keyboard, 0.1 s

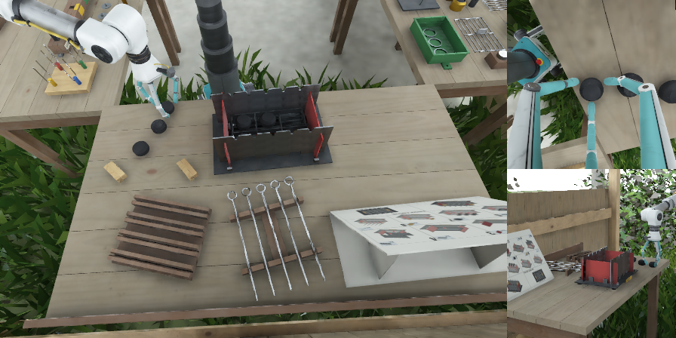R -328 674 585, 0 100 0, -74 0 -67, 58, tips 0 -36 199, 31 18 200, -31 18 199. Base. Camera 697, -4 89 45, 100 4 0

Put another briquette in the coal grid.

> x8
